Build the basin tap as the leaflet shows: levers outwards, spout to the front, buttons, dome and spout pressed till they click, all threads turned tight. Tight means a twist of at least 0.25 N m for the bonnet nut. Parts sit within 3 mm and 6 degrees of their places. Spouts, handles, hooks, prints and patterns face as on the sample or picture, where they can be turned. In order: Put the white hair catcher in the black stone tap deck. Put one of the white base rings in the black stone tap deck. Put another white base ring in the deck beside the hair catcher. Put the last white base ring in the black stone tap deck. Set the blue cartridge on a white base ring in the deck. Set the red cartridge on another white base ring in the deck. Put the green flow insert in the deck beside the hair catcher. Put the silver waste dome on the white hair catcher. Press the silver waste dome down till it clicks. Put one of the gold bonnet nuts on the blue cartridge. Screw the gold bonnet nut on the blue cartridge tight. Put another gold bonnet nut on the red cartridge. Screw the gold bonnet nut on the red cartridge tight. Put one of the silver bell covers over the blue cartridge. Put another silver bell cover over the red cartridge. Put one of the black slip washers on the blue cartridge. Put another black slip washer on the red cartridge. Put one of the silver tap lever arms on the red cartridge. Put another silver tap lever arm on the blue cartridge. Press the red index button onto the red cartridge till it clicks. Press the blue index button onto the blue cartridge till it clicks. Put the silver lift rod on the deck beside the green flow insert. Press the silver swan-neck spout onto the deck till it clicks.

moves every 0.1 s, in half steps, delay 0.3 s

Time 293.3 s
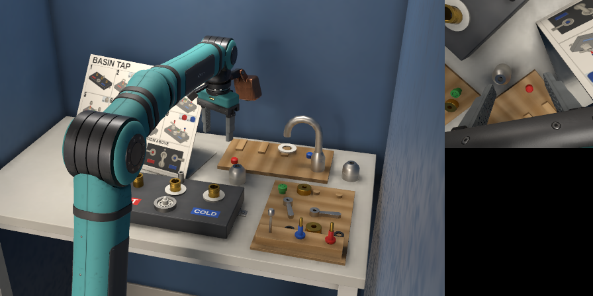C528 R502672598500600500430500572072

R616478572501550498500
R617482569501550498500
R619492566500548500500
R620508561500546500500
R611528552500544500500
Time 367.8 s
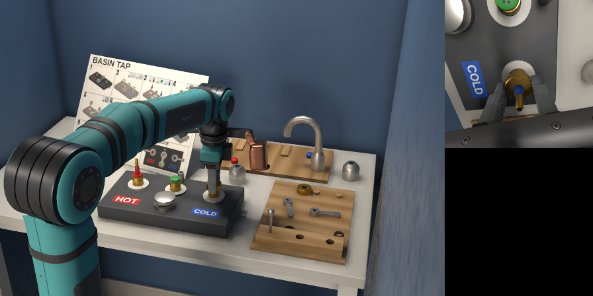C528 R496690555500600501535499594037

R499498496497646500500
R498498496497644500500
R500498496497638501500
R499498496498602501500
hold
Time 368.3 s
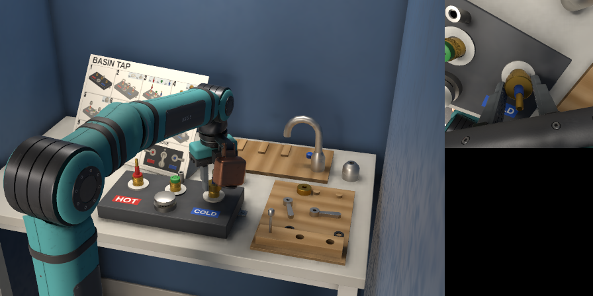C528 R496690555501600500599499514037

hold
R499498496500508500500
hold
hold
hold
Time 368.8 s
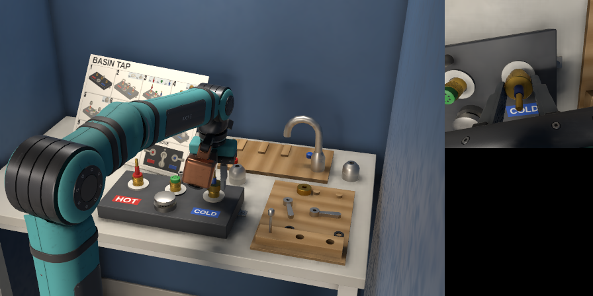C528 R496690555500600499598500480037

R499498496500500500510
hold
hold
hold
R500498500500478500500
R500498498500436502500
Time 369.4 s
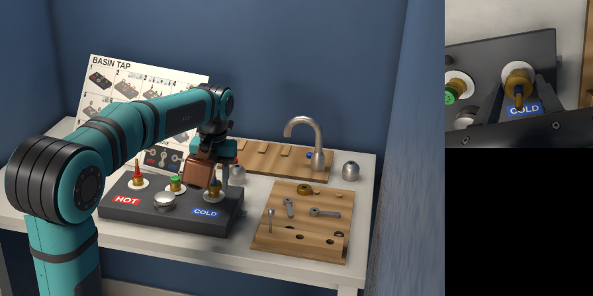C528 R496690555500600499598500479047

R500498498500396502500
R500498498500370502500
R500498498500360500500
R498498500500358500500
R498498499500356500500
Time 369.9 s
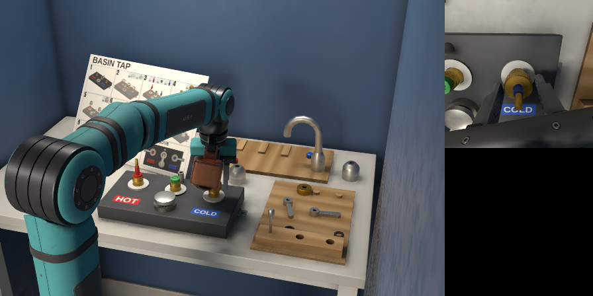C528 R496690555500600499599501513047

R498498499502356501500
R499498499501356501500
R499498498501358502500
R499498498502358499500
R500498498502358500500
